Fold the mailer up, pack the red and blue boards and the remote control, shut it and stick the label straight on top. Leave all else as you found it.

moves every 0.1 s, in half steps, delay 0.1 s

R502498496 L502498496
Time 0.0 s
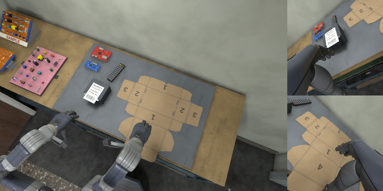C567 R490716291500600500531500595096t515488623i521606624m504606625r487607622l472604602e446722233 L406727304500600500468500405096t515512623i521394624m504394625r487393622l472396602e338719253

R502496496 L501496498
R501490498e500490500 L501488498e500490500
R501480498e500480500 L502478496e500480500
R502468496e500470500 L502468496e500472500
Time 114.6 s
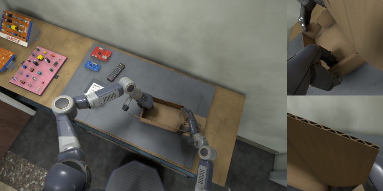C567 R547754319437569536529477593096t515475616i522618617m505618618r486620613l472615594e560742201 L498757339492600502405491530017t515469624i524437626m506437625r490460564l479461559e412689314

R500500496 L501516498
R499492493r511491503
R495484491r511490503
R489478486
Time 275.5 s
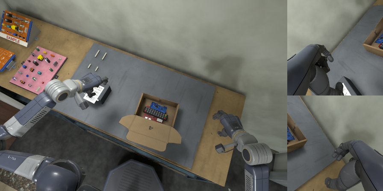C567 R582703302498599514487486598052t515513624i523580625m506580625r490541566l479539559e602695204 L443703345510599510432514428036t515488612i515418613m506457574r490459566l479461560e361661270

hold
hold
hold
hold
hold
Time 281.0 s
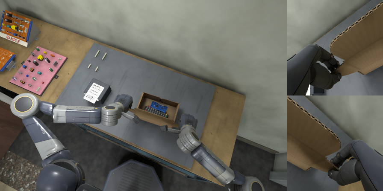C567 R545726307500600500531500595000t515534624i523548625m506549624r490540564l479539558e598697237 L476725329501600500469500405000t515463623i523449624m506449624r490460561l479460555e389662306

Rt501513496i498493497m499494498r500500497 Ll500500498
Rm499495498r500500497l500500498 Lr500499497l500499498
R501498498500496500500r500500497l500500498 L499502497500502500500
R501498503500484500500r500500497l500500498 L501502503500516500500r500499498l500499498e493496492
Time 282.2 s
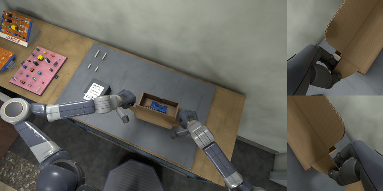C567 R545726312500600500478500598000t516534624i523549625m506546623r490542556l478542551e601696229 L478725333500600500425500434000t516463624i523448625m506451623r490458556l478459551e382661301

R497500510502464501500m501500500r500501500 L509504504500536500500e497514501
R496500509502464501500 L510504503498538499500e505516504
R497500507500462500500 L511504501498538499500m499501499
R494500508500462500500 L511504501501538498500
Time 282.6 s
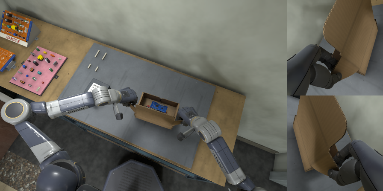C567 R544726314500600500452500588000t516534624i524549625m507546623r490543556l478542551e601695230 L480725335500600500410500456000t516463624i524448624m506451623r490457556l478459551e382664301

R494500508500464500500e496494518 L511504501500538500500
R495500506500464500500e495494520 L512504499500538500500
R495502506500462500500e493498523 L512504499500538500500
R492502507500462500500t498513496i497490496m499500500e491500527 L511504496500538500500
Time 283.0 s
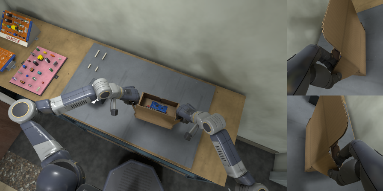C567 R543725316500600500430500571000t517534624i524549625m507546623r490543556l478542551e600694234 L483725336500600501402500482000t516463624i524448625m505451623r490457556l478459551e385671304

R493500505500464500500 L511504496500540500500
R493502505500464500500m499497498 L511504496497540501500
R493502505500462500500 L512506497499538502500t499489496i498508497m501500500
R493502505500462500500 L513506495500538500500e534514521
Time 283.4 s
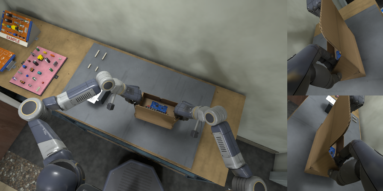C567 R541725318499600500413499549000t517534624i524550626m506545623r490543556l478542551e597694241 L485725337500600500401500511000t516463624i524447625m506451623r490457556l478459551e390676308

R491502505500462500500 L512504494499538502500
R491502505501464498500t497513496m500499500 L510504494499538502500
R492502503501464498500 L511506492500538500500
R490502502498462499500e483486539 L511506492500538500500
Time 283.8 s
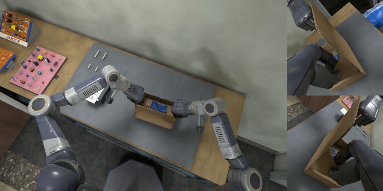C567 R539725320499600501403499524000t517534624i524550626m506545623r490543556l478542551e594693248 L488725337501600501407501537000t516463624i523447625m506451623r490457556l478459551e398678312

R490502502498462499500 L512504490499538502500
R490502502501464498500 L510504489499540502500t498489496e544498519
R491502500501464498500 L510506489499540502500e543498516
R491502500501462498500t496512496i497490496 L510506489499538502500e544500515
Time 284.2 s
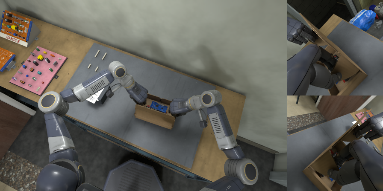C567 R537725321499600500400499496000t517534624i524550626m506545623r490543556l478542551e590690256 L491725336501600500421500562000t516463624i523447625m506451623r490457556l478459551e406678315

R489502499498462499500 L508504488499538502500e548498516
R489502499498464499500 L508504488499538502500
R490500497501466498500 L505504489499536502500i498509496m500500501
R495500497501478498500 L503504490499524502500
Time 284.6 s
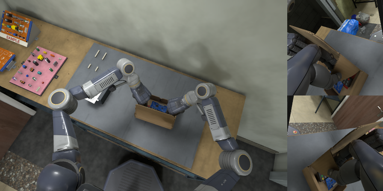C567 R534725321499600500405499469000t517534624i524550626m506545623r490543556l478542551e585688263 L493725335501600500441501580000t516463624i523447625m507451624r490457556l478459551e415677318

Rt495512496 L499504493
hold
hold
R501502498500502500500t497506498i499495498m500499500 L495504497502498501500t499495499i499504499
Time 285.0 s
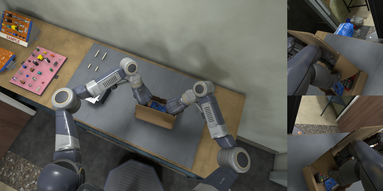C567 R534725321500600500406500466000t517534624i524551626m506545623r490543556l478542551e584688264 L493725334501600500444501583000t515463624i523447625m507450624r490457556l478459551e417677318

R505500498500508500500t501500500i500499500m500499500 L494502499502492501500t501500500i500501500
R508486497500518500500t500498500i500501500m500502500 L489490499499482502500t500502500i500499500m500498500
R509474495500526500500t499498500i500503500m500504500e518492482 L487476500499474502500t500502500i500497500m500497500
R511464496500530500500t498497500i500504500m500505500e521484479 L488466503500470500500t499503499i500496499m500495500
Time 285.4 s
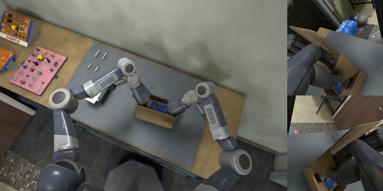C567 R536723321500600500402500479004t518530625i524552626m506546623r490543556l478542551e587688261 L492723335500600500433500575004t517466624i523445625m507449624r490457556l478459551e412677317

R512460494500530500500t498494499i500515501m500513501r500499502l500499501 L488462503500470500500t498507500i500491500m500488501r500501502l500501502
R512454493500530500500t498486499i500519500m500520501r500497503l501497503 L484456501500470500500t498514500i500486501m500483501r500501504l500501504
R518450491500530500500t497486499i499514499m500518502r500498506l501498505 L479450501500468500500t498514500l500501503e463470489
R519450489500528500500t498493500i499506499m500511501r500499504 L479450503500470500500t499507500m500492500r500501506l501501505
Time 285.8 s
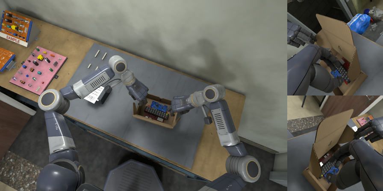C567 R539713320500600500400500502034t516519624i524569626m506565624r490540559l479539554e592685255 L488713336500600500418500557031t515478624i523432626m507433625r490458560l478460554e404672315

R516454490500524500500t499502501r500500503l500500502e517480479 L479454501500476500500t500498500r500501505
R510472494500514500500t500507501r500500502l500500502e511482487 L487472498500486500500r500501505l501501504
R502492496500506500500t500507500m500501500r500500502 L496492498r500500502l500500502
Rr500500502 Lr500500502
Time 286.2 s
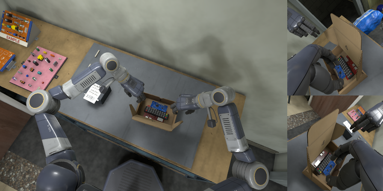C567 R541707318500600500401500514033t515522625i524570626m506569625r490540563l478539557e595682252 L486707336500600500412500547031t515477624i523430626m507430625r490460565l479461559e399668313

Rr500500502l501500502 Lr500500501
Rr500500502
Rr500500502
Rl500500501 L498498495
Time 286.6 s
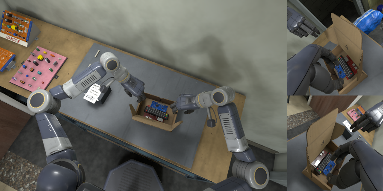C567 R541707319500600500401500514031t515524624i524570626m506570625r490540565l479539559e595682252 L486707337500600500412500547031t515477624i523430626m507430625r490460566l478461559e399668313

R500498496 L497500496
hold
L499500497
hold
hold
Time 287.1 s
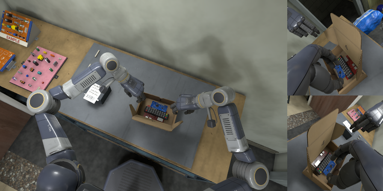C567 R541707319500600500401500514031t515524624i524570626m506570625r490540566l479539559e595682252 L486707336500600500412500547031t515477624i523430626m507430625r490460566l478461559e399668313

R503496470503508508500t500504500i500495500m500496500 L498504513497494488500t500496500i500507499m500505500
R508494442506516516500 L498512528493488472500
R512494424506520521500t500504500i500494500m500496500 L498516532492488470500t500496500m500505500
R513492418507522523500t500504500i500494500m500496500e523554398 L500516531492488470500t500496500i500504500m500505500
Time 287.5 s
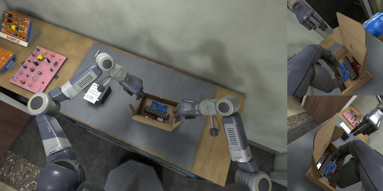C567 R542706308490599504403489524023t515528624i524565626m506566625r490540566l479539559e600689239 L486709342516599496410516541022t515473624i523437625m507435625r490460566l478461559e396677311

R514492416507524523500i500494500m500496500e513556391 L500520531491486469500i500503500m500505500
R512492417507522523500t500503500i500494499m500496500e498560390 L500526533492486470500t500496500i500504500m500505500
R500496422507520521500t500503500i500494499m500496500e484560399 L502538532492488470500t500496500i500504500m500505500
R483500430505518518500t500504500i500495500m500496500e477554414 L506554529493488472500t500496500i500504500m500505500
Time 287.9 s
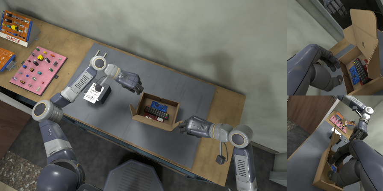C567 R544705291474596513412471539014t515531624i524558625m506561625r490540566l479539559e600702214 L487715349539592492413539530012t515469624i523441625m507441625r490460566l478461559e395690308

R452506448503512512500t500504500m500496500 L510574520495492482500t500496500i500504500m500505500
R425510471t500504500i500496500m500496500 L513588511t500496500i500504500m500505500e525546494
R411510497499502502500t500504500i500495500m500496500 L513592504t500496500i500504500m500505500e524536496
R406506515t500504500m500496500 L510584503t500496500i500504500e524532496
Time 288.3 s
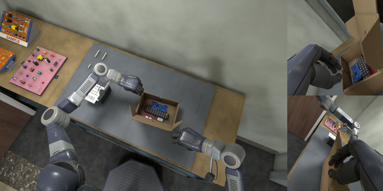C567 R532706284470594516416466543005t515535624i524554625m506557625r490540566l479539559e596709208 L490731352547588492416547526003t515464624i523445625m507447625r490460566l478461559e398699306

R406500524t500504500m500495500 L507568499t500496500i500504500e520526496
R413496529t500504500m500495500 L504550497t500496500e514520494
R435490537t500504500 L500534496t500496500e511514496
R462486546t500502500i500499500m501500500 L499524497t500497499i500502499m499502499e508508497
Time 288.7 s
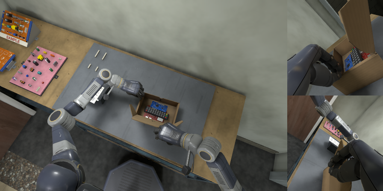C567 R511706291470594515417466544000t515540624i524551626m506551625r490540566l479539559e597704227 L491746352546588492416547526000t515460625i524449626m507449625r490460566l478461559e403706304

R485482550t501511496i498494497m500495497r500500499l500500499 L499520497t501483493i498509496m499508495r500500498l501500499e508506502
R499480548t503525488i496487494m499488493r500500497l500500498 L499522497t503476489i496513495m498514493r500500497l501500497
R503488530t503529485i496486493m498486492l501500497 L499522497t502483493i497510497m499512495
R501496512t502519492i498490496m499491496r500500497l501501497 Lt501490496i498507498m498509497r500500497
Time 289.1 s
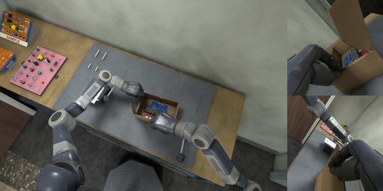C567 R510702300470594515417466544000t515544623i523550625m506548624r490540564l479539557e597700236 L491747352548588492416548526000t515456623i522450626m508449625r490460564l479461557e403707304

Rt501509496i499495498m500497498r500500497 L500522496t500496498i500504498m498506498r500499498l500499498
Rt500499500i500499500m499501501r500500497l501501498 Lt501496499m499505499l500500499
Ri499500500r500500497l500500498
Ri500499500r500501497l500500498 Lr500500501l500500501
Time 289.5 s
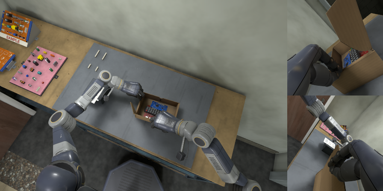C567 R510702301470594516417466543000t515542623i524550626m505550625r490540560l479540555e597700237 L491747352548588492416548526000t514457623i523451625m506449625r490459562l479460556e404707304

R501500503r500501499l500501499
R502502505
Rl500500501
Rr500501501
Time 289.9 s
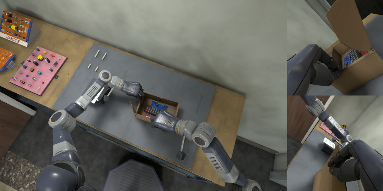C567 R510702301470594516417466543000t515542623i524550626m505550625r490541559l479541554e596700237 L491747352548588492416548526000t514457623i523451625m506449625r490459563l478460556e404707304

Rt500502499
Ri499498499
R504498506t500503500m501499500
R509496531i499498499m501499499
R518496555
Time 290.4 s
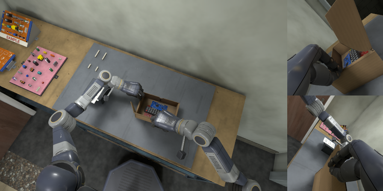C567 R510702303470594516417466543000t515542624i524550625m506549625r490542560l478540554e596700237 L491747352548588492416548526000t514457623i523451625m506449625r490459563l478460556e404707304

R521496570t500503499e491484536
R522494573e491480538
R522498569e486486538
R519502562e486490533
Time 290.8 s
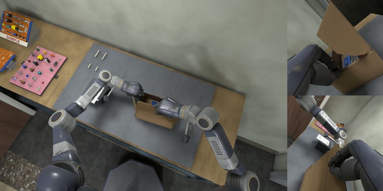C567 R515701318469594515417466543000t515542624i524550625m506550625r490542560l478540554e594697244 L491747352548588492416548526000t514457623i523451625m506449625r490459563l478460556e404707304

R518506555e487494527
R516510550e486496524
R514514545e487498523
R513516542e488498521
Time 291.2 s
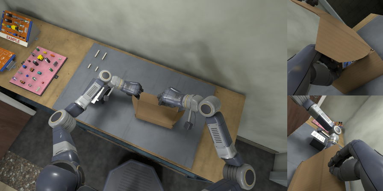C567 R519703330469594515417466543000t515542624i524550625m506550625r490542560l478540554e591695252 L491747352548588492416548526000t514457623i523451625m506449625r490459563l478460556e404707304

R512520539
R510526534
R508536529
R508546524
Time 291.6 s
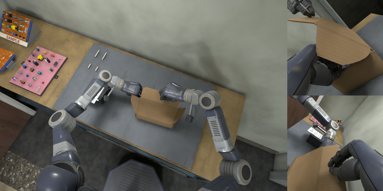C567 R521708338469594516417465543000t515542624i524550625m506549624r490542560l478540554e588697255 L492747352548588492416548526000t514457623i523451625m506449625r490459563l478460556e404707304

R506552519m500500501
R502556510t500502499
R497556501t500510496i498494497m499495497r500499501l500500501e495522491
R496556494t502524488i496486493m499487492r499500500
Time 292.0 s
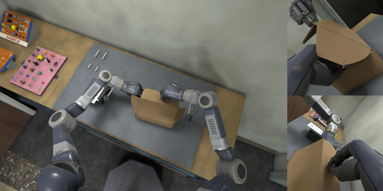C567 R522717340469594516417465544000t516543623i524551626m506550625r490542560l478540555e586701255 L492747352548588492416548526000t514457623i523451625m506449625r490459563l478460556e404707304

R495552487t505537478i493479489m498481488r499500498l500500499
R494544481i493480490l501501498
R495524487t505527482i493485492m500488492r500501497
Rt505521485i494486492m499493495l500501498
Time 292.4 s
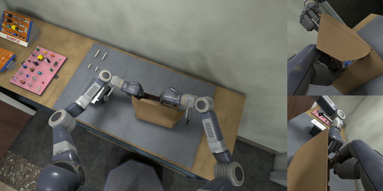C567 R522725338469594516417465544000t515557618i523546623m505540619r490542559l479541553e586706251 L492747352548588492416548526000t514457623i523451625m506449625r490459563l478460556e403707304

Ri495485492r500501498l500501498
Rr500501498
R500500500t505520486i495486492m499494496l500500499 L498520499t501496499i501500500
R512490517t503506495i499497496m500506501r500500501l501499501 L497502501t501505500i501493501m500496500r500500501l500501501
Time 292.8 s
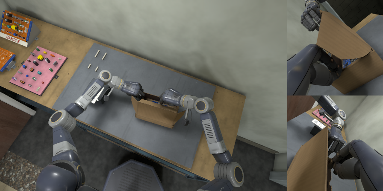C567 R521726338470594516417466544000t515557618i523546623m505539618r490543556l478542551e586706251 L492747352548588492416548526000t514457624i523451625m506449625r490459563l478460556e403707304

R528480534504498502500t501476506i503518502m500524505r500498504l501498505 L490484502502500501500t501520502i502478503m501480502r500500502l500500502
R548474521513494502500t500457507i504531503m500542506r500499506l501498507 L470466508508500493500t500530501i500468500m501469500r500501503
R567472495519492502500i504531504r500499504e515498478 L444454515513502486500t500527501i500475500m500475500r500500502l500500502e469490487
R581474475527490504500i504528504l500499504e521508461 L425450517517502484500t500516499i499483497m499485499r500500502e467488486
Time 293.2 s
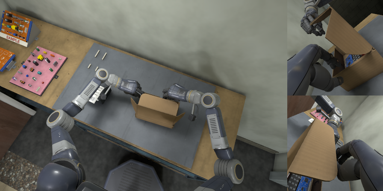C567 R532721342468592522416462538028t516529624i527570626m505572623r490541562l479539558e587704251 L485741355551586496418550529044t515483625i524425627m507422626r490460565l478460558e399706302

R585478466531488504500t499480500i499513500m500513501r500500502l500500502e517518455 L418450518522504482500i500492498r500500501e468494482
R581488461531486504500i498507500r500500502e511526454 L427458509524506478500l501500501e473504478
R572494462531488504500t500495500m501502501r500500502e504528455 L440468495524506478500
R562500459534488503500t500499500i498501500r500500502e500532453 L457478479526508479500
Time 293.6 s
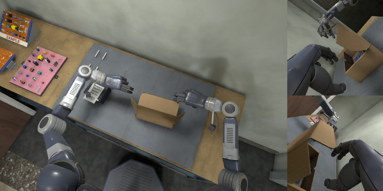C567 R549717335462583540414452519060t515509624i526583626m505585625r490541564l478539560e590710240 L469731358564576509428556541057t515489624i524417625m506417626r490460566l479461560e391707297

R556502454534488503500e497532456 L470482465527510480500
R553504450532490502500t500501500r500499501e493530459 L480488455526510479500
R550506451532490502500r500499501e491526463 L484490450526510479500
R541510451531488504500t500501500i499499499m500499500e489526468 L489492450527510480500
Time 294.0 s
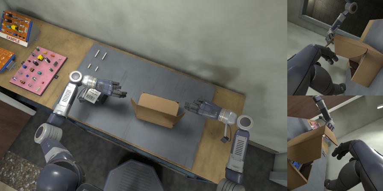C567 R561717326456570557415448499059t515510624i524583626m506584625r490540566l478539560e588717230 L464728349576562518440556557057t515489624i524417625m506417626r490460566l479461560e387714287

R531512450531488504500e485526471 L490494448527512480500
R515516450532486502500e483526472 L490496448526512479500
R504518446532484502500 L490494448526512479500
R489522444531484504500 L489494450525510481500
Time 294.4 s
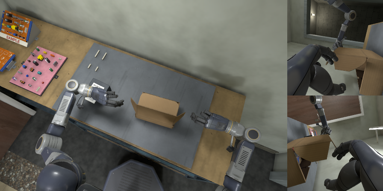C567 R565720315448553567418448477058t515510624i523582625m506583625r490540566l479539560e584723223 L463726339587544523454551573057t515489624i524417625m506417626r490460566l479461560e387722277

R479524443530484503500 L491496455524510483500
R475524446528484502500 L493498472514506489500
R478520454523486502500 L498498490
R486512473514492503500 L501498498500502500500
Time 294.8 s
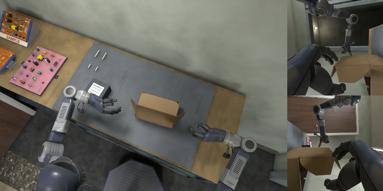C567 R560725303440536571422454457058t515510624i523582625m506583625r490540566l479539560e576731217 L461725332591534524462546580057t515489624i524417625m506417626r490460566l479461560e388726272

R495504491
R499500497500498500500
hold
R496500500e507496499 L504500497
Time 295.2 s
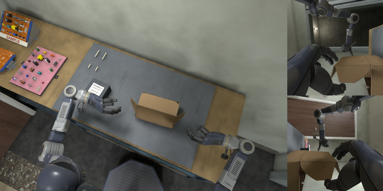C567 R559725303438534571423454455058t515510624i523582625m506583625r490540566l479539560e575731217 L461725333591534523462546580057t515489624i524417625m506417626r490460566l479461560e388725272

R473500514493500501500e502498505 L529500494495500502500e504500506
R448498530488500503500e495502515 L562498492489498504500e511502510
R436498540485498504500e495502524 L576498495484498506500e518504518
R439500544484498506500e497500530 L579500498482500505500e521502526
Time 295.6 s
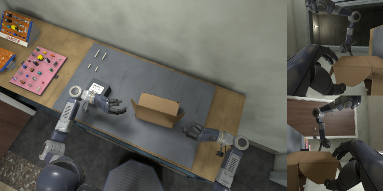C567 R550725308437539567424449458058t515510624i523582625m506583625r490540566l479539560e575731220 L473725332590539521460551577057t515489624i524417625m506417626r490460566l479461560e390726274

R446500543484500506500e498498528 L570502503485500504500e519498529
R456500536487502505500e499496526 L557500506487500505500
R461500526492500503500 L546500502490498502500
R465502521495500502500 L540502500495498502500
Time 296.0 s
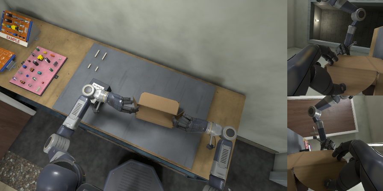C567 R539726317435543563426443464058t515510624i523582625m506583625r490540566l479539560e575731225 L486725333589543517459557571057t515490624i524417625m506417626r490460566l479461560e394725280

R476504522489500504500 L534502503490500502500
R486504524482502505500 L525504512482500505500t500499500
R496506527474502507500t501502500 L516508521474500507500
R504510529468500511500t501503500m500499500 L512510526469500509500t500497500
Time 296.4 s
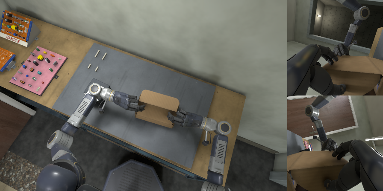C567 R536727322434549557428436473059t515509624i523582625m506583625r490540566l479539560e575729230 L492727336587549511456564563059t515491624i524417625m506417626r490460566l479461560e398724286

R507514528466500510500 L509512527466500510500e511478537
R505516527466500510500 L508514524464500509500e514476536
R506518525464500509500t500504500 L508516524464500509500t501496501e517480533
R505518522464500509500 L507518523466500510500
